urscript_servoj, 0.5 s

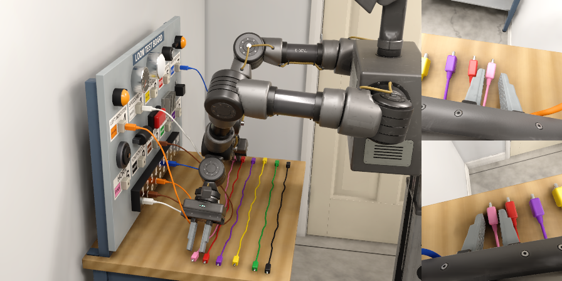R joints 97 -1 -147 91 -75 7 89, 499 -300 16, -2 -67 -74, -100 3 0, 24. L joints 98 0 -147 94 -75 0 83, 516 300 24, 9 66 -74, 99 -14 0, 24. Torso joints 736. Base. Camera 255 1610 890, 16 -91 -39, -99 -17 0
servoj([1.6849, -0.0188, -2.5659, 1.5831, -1.3090, 0.1165, 1.5458]) # right
rq_move(200) # right
servoj([1.7094, -0.0074, -2.5573, 1.6356, -1.3066, -0.0011, 1.4412]) # left
rq_move(200) # left
set_torso([0.736])
set_base([0.000, 0.000, 0.0000])

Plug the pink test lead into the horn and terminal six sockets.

servoj([1.6739, -0.0158, -2.5599, 1.5704, -1.3158, 0.1093, 1.5379]) # right
servoj([1.6786, 0.0150, -2.5590, 1.6124, -1.3058, -0.0332, 1.4231]) # left
set_torso([0.739])
set_base([0.000, 0.000, -0.0005])
